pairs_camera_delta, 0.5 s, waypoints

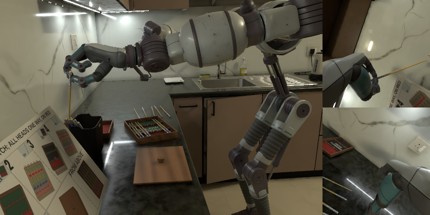R -156 -252 1685, 4 96 28, -98 9 -16, 119, tips 21 -14 152, 30 130 154, 6 130 154. L -256 -79 754, -69 65 -32, 72 67 -20, 0, tips 25 -50 133, 27 -70 135, 9 -55 81. Base. Camera 1284, -4 -96 -28

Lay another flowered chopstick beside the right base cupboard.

R: position x=+1 y=+0 z=+1 index index_x=+0 index_y=+0 index_z=+0 middle middle_x=+0 middle_y=+0 middle_z=+0 | L: position x=+16 y=-45 z=+118 rotation rx=+15.5 ry=+0.7 rz=-0.2 grip=+1 thumb thumb_x=+1 thumb_y=-2 thumb_z=-1 index index_x=+0 index_y=+3 index_z=-1 middle middle_x=+0 middle_y=+1 middle_z=+0 | base forward=+0 left=+0 turn_left=+0.0
